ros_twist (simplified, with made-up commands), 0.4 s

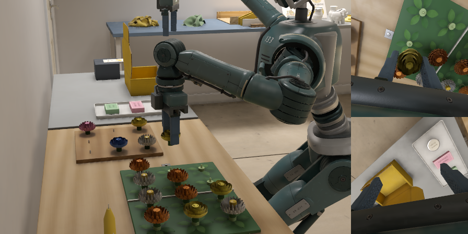R 490 -137 271, 0 0 -100, 0 100 0, 110. L 332 503 109, -1 1 -100, -57 82 1, 41. Base. Camera 72 1554 529, 22 -92 -32, -97 -23 0

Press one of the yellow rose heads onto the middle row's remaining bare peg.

right_twist: {linear: {x: 0.000, y: 0.000, z: 0.000}, angular: {x: 0.00, y: 0.00, z: 0.00}}
right_gripper: {position: 0.110}
left_twist: {linear: {x: 0.000, y: 0.003, z: -0.068}, angular: {x: 0.00, y: 0.00, z: 0.00}}
left_gripper: {position: 0.038}
cmd_vel: {linear: {x: 0.000, y: 0.000}, angular: {z: 0.000}}
